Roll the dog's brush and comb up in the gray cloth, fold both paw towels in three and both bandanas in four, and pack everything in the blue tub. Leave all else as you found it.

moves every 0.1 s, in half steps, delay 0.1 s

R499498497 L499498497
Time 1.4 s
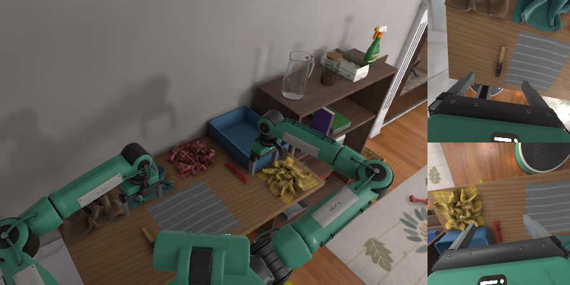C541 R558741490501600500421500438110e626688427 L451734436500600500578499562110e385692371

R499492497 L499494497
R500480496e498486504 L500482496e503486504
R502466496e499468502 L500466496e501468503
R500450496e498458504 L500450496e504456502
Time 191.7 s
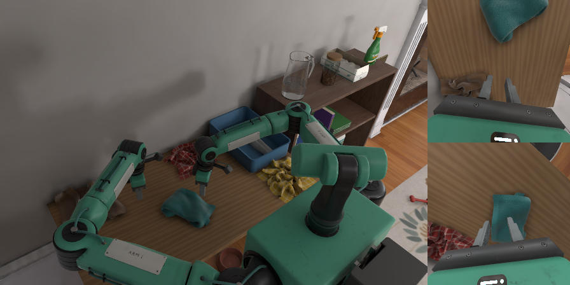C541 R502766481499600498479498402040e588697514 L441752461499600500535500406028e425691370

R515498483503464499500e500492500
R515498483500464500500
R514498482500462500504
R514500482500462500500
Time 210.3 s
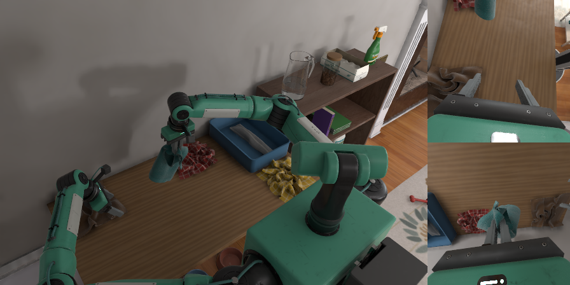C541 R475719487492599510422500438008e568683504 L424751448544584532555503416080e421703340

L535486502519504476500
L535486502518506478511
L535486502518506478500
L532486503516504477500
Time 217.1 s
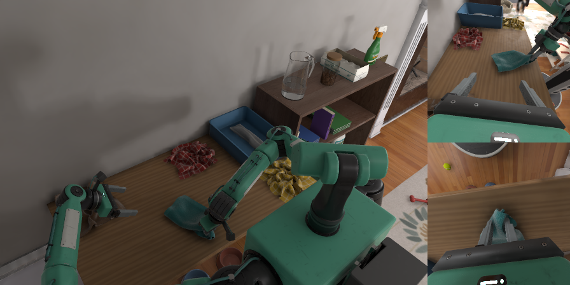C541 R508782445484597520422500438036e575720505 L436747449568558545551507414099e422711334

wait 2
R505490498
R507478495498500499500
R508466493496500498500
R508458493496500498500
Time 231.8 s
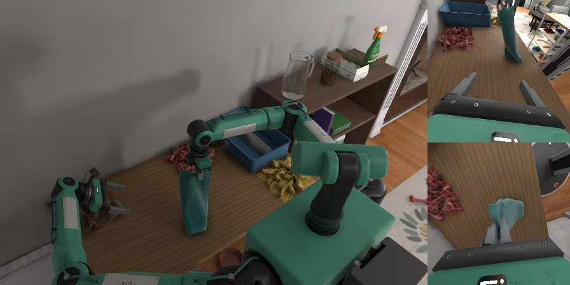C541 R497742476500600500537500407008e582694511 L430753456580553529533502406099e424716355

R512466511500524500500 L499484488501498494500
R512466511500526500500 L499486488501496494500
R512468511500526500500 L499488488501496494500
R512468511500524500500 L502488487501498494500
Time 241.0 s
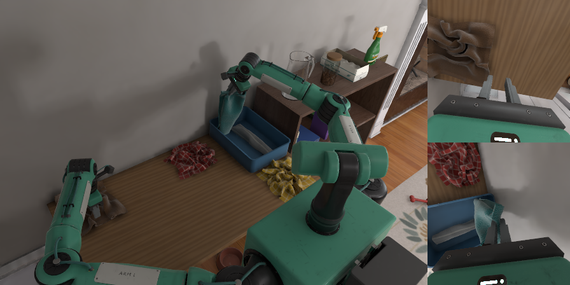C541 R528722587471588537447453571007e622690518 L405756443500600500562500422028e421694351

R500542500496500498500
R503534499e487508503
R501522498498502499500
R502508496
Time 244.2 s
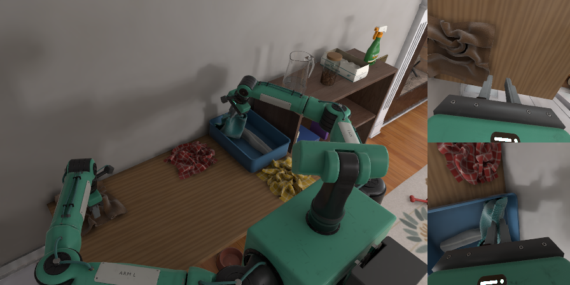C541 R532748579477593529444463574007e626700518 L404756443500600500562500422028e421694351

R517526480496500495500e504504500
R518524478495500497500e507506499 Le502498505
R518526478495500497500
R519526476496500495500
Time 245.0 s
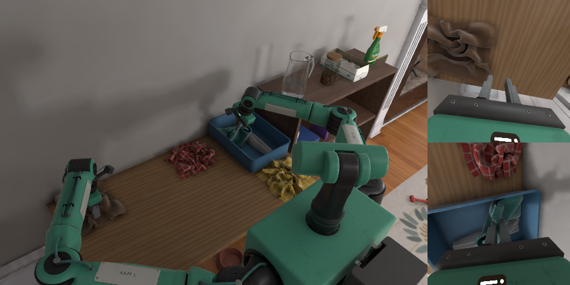C541 R539759571481595523442470576007e633703517 L404756443500600500562500422028e421694351

R518524478496500495500
R518524478496500495500
R518522478495500497500
R516522477495500497500
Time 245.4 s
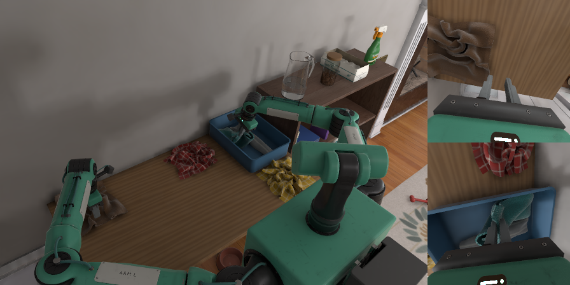C541 R543765566484597520442474577007e636705516 L404756443500600500562500422028e421694351

R517522480495500497500
R515522479496500495500
R515522479496500495500
R516522477496500495500
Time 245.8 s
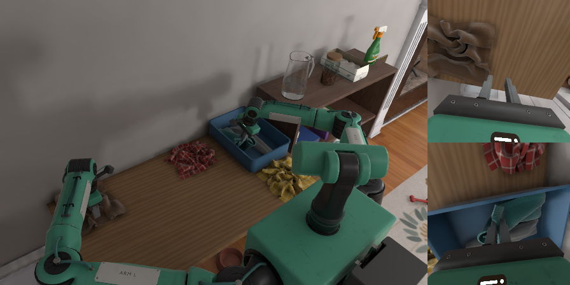C541 R546769563486597518441477578007e638707516 L405756443500600500562500422028e421694351

R518522478493500496500
R517520480493500496500e503502499
R517518480496500495500
R515516479496500495500
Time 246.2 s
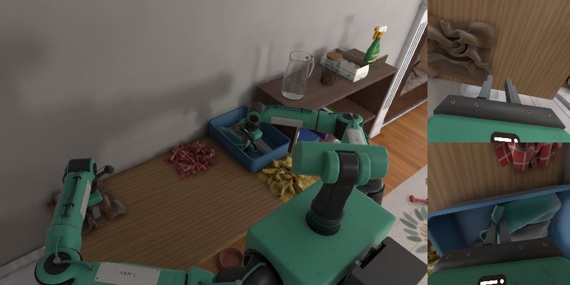C541 R549775558488598514441482578007e641708515 L404756443500600500562500422028e421694351

R515516479495500497500
R515514480495500497500
R515514480
R514512482497500496500
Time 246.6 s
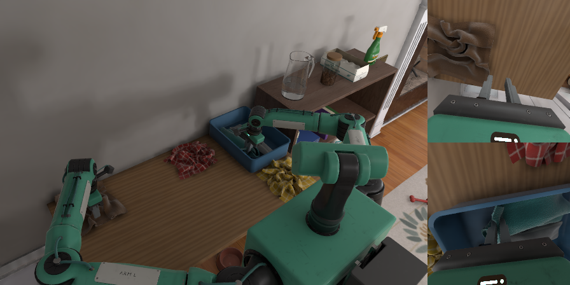C541 R552779554491599511440486579007e643709515 L405756443500600500562500422028e421694351

R514512482497500496500
R514510482496500498500
R514508482496500498500
R510506485496500498500
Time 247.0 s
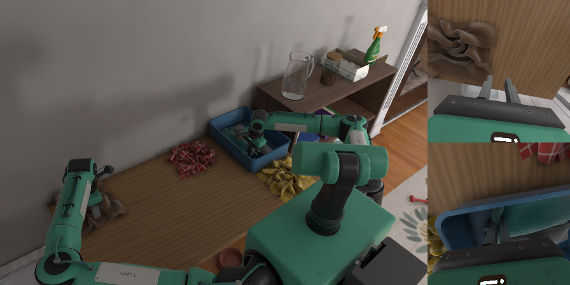C541 R555782551493599510440488579007e645710514 L404756443500600500562500422028e421694351

R508504488
hold
hold
hold
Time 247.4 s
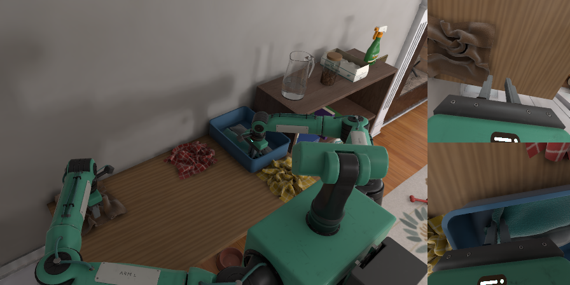C541 R557783549493599508440489579007e646710513 L404756443500600500562500422028e421694351

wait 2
R503498495500500500506
R506498492500500500519
R506496492
R505494494499500497500
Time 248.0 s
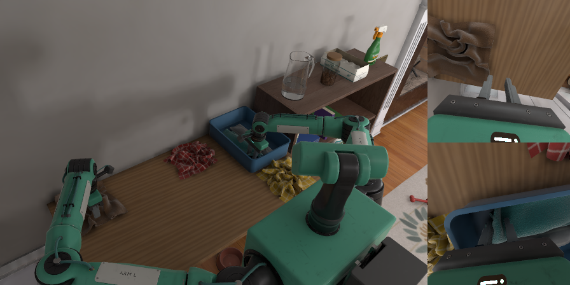C541 R557783548493599509440489579026e647710513 L405756443500600500562500422028e421694351

R503496495
hold
hold
hold
R502492496
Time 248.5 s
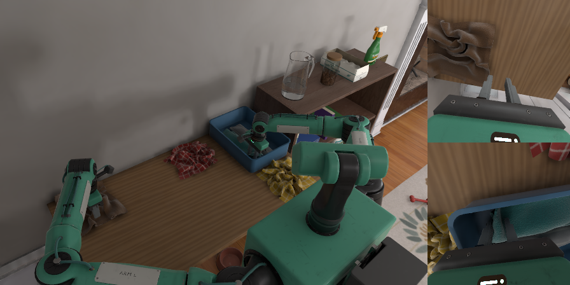C541 R558782547494599508439490579026e647710513 L404756443500600500562500422028e421694351

R505486494
R506478492498500499500
R506472492
R504466493498500499500e499486502
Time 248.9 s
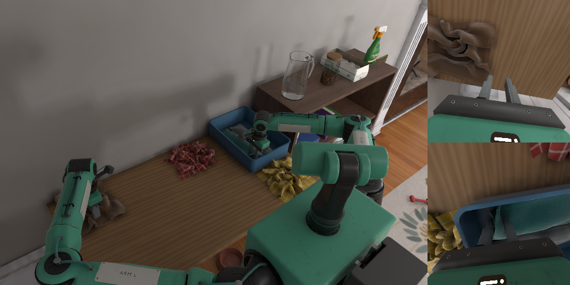C541 R558779546495600507439491579026e648709513 L405756443500600500562500422028e421694351

R505464496498500499504e499484502
R504462497496502498500e496486503
R504462500496502498517e494490504
R502456510495500497500e488488505
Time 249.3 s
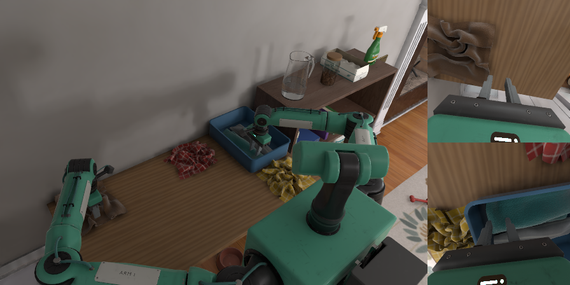C541 R559772546496600506440493580041e649706513 L405756443500600500562500422028e421694351

R503450520495500497516e483486507
R502448530496500495500e475482510
R500452538496500495512
R499460542496500495500
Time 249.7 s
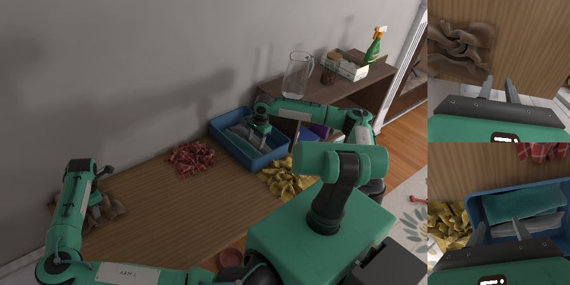C541 R559762551498600502440497580073e647703514 L405756443500600500562500422028e421694351

R499470542496500498509
R496476543
R495480545500500500509 L502498496
R493482548
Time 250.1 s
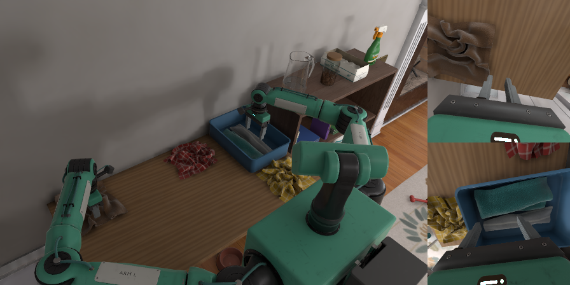C541 R558756561499600499440500580092e641701516 L405756443500600500562500422028e421694351

R491484552501500498512
R490488555
R488490554
R490494542
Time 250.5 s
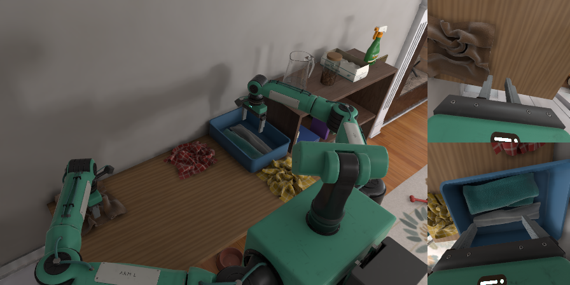C541 R556754572500600499440501580105e632700517 L404756443500600500562500422028e421694351

R493496526
R499498511
R501496503502500501500
hold
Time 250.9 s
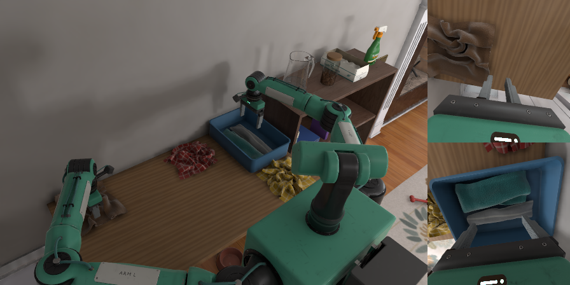C541 R555754578500600499440501580105e626699518 L405756443500600500562500422028e421694351

hold
R504502484502500501496e510496498
R507506470502500501487
R511510452
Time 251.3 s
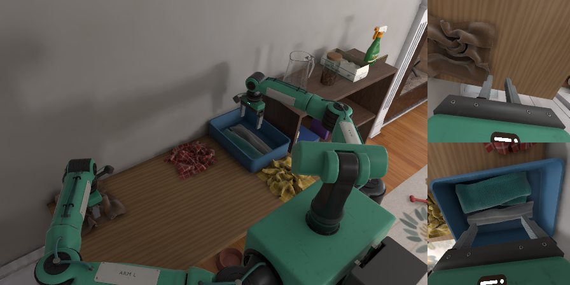C541 R555754576499600500440499580092e628699518 L404756443500600500562500422028e421694351

R512514441502500501491
R513518439
R512520441501500503490
R510524446501498503500
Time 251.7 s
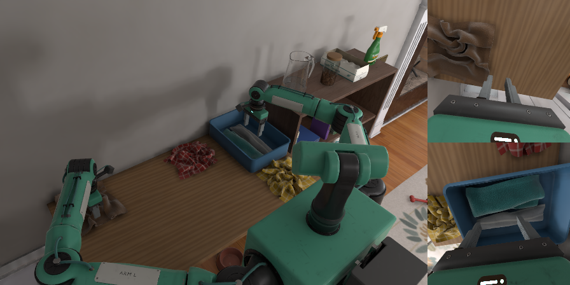C541 R557757564499600502440498580073e637700517 L405756443500600500562500422028e421694351

R509526451502498501493
R509528455502500501500
R512530459500500500494
R511534461500500500500e513506496
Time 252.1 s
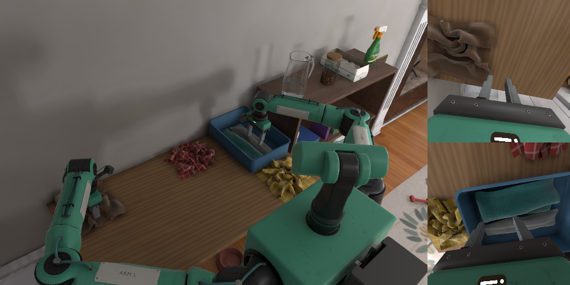C541 R559764555498600503439496579060e645703515 L405756443500600500562500422028e421694351

R511536465500500500493
R507538472
R506538479
R504534488
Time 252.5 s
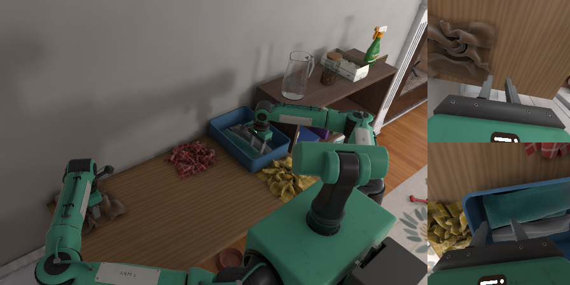C541 R561771549498600503439496579053e648705513 L405756443500600500562500422028e421694351

R502532496
R501530498
R501530498
R499528497
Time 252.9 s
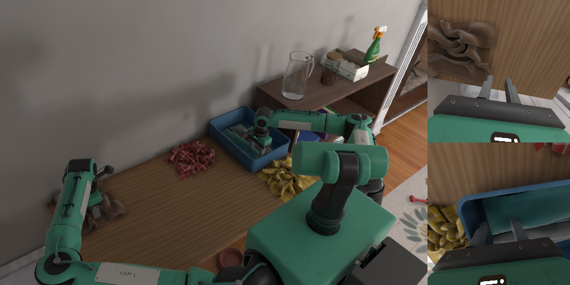C541 R562779547498600503439496579053e648708513 L405756443500600500562500422028e421694351

R499526497
R501518498
R501512498
hold
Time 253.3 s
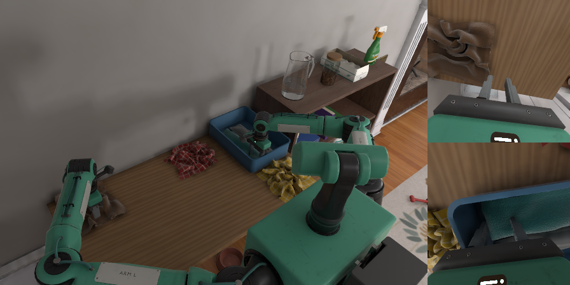C541 R562784547498600503439496579053e648710513 L405756443500600500562500422028e421694351

hold
hold
R501500498
R501504498
R501506498
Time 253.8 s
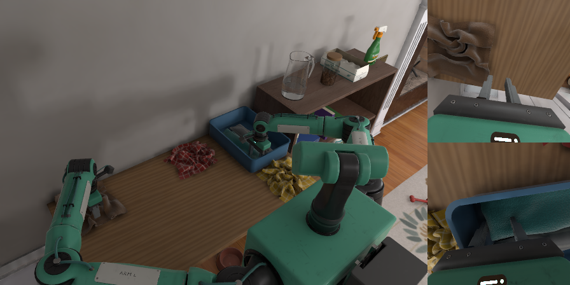C541 R561785547498600503439496579053e648710513 L405756443500600500562500422028e421694351

R501506498
R501506498
R501506498
hold
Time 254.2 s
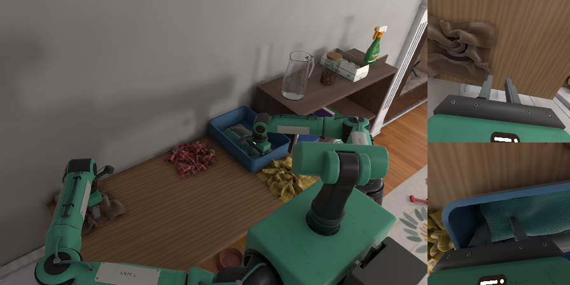C541 R561786547498600503439496579053e647711513 L405756443500600500562500422028e421694351

hold
R501504498
R501506498
hold
hold
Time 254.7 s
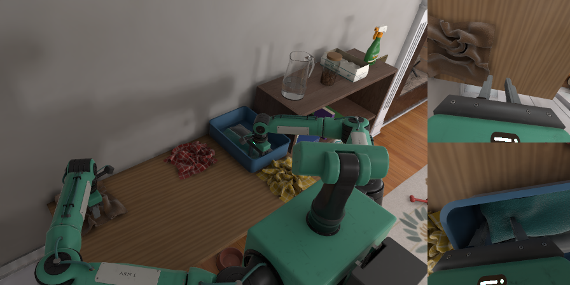C541 R561787548498600504439496579052e647711513 L405756443500600500562500422028e421694351

R501506498498500499493
R500506500
R499506502500500500496
R499506502
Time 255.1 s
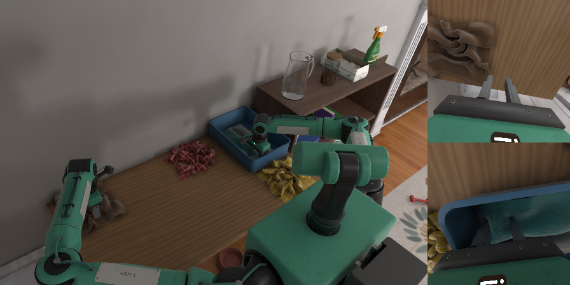C541 R561787548498600503439496579042e647711513 L405756443500600500562500422028e421694351

R499506502498500499495
R498506504
R499506502498500499496
R499506502
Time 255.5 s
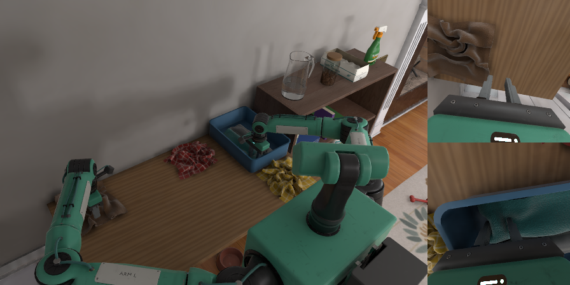C541 R560787549497600503439496579034e646711513 L405756442500600500562500422028e421694351

R499506502500500500495
R498506504
R499506502498500499496
R499506502
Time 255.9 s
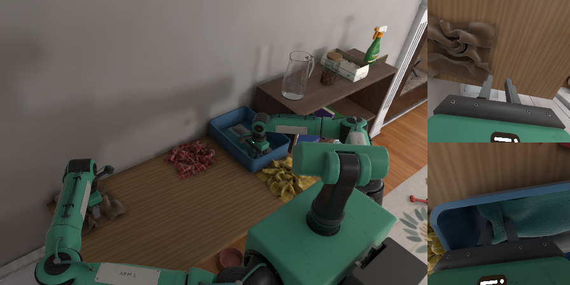C541 R560787550497600504439495579025e645712513 L405756442500600500562500422028e421694351

R499508502498500499494
R498506504
R498506504501500498494
R498508504
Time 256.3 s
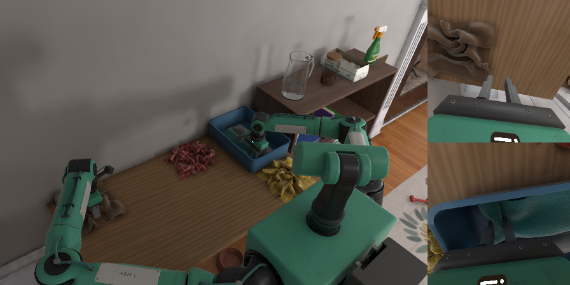C541 R559787550497600503439496579021e644712514 L405756442500600500562500422028e421694351

R499508502500500500493
R498506504
hold
R498506504
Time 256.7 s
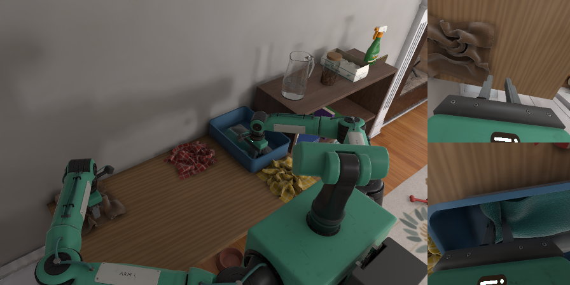C541 R559787551497600503439496579015e643712514 L405756442500600500562500422028e421694351

R498506504500500500493
R498506504
R499506502500500500494
R500506500500502500494
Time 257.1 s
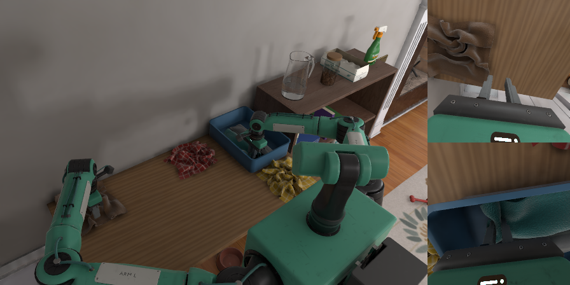C541 R558787552497600503439496579012e643712514 L405756442500600500562500422028e421694351

R500506500500502500494
hold
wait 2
R500498500
R499494502
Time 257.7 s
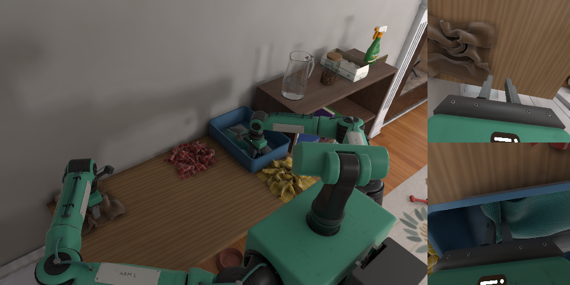C541 R558787552497600503439496579012e642712514 L405756442500600500562500422028e421694351

R496486503502500501500
R494478504504500502500
R493468505504500502500
R492466507504500502500
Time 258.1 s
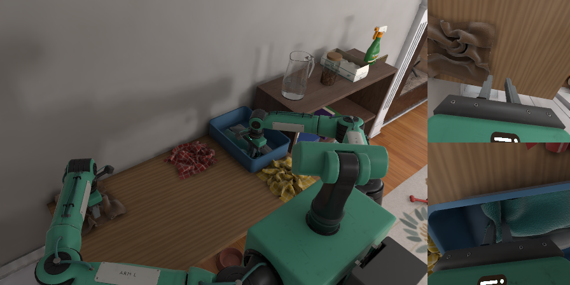C541 R557785553497600504439495579012e642711514 L404756443500600500562500422028e421694351

R492464507504500502500
R491464509504500502500
R490460511504502502500
R488460514504502505500
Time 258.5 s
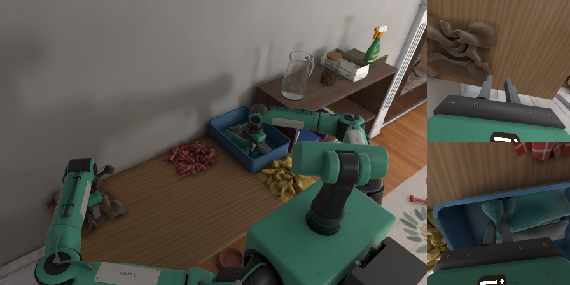C541 R555777555496600506439492579012e642709515 L405756443500600500562500422028e421694351

R485458517504500505500
R484456519504500505500
R483454520507500504500e481484506
R482454522507500504500e478480507
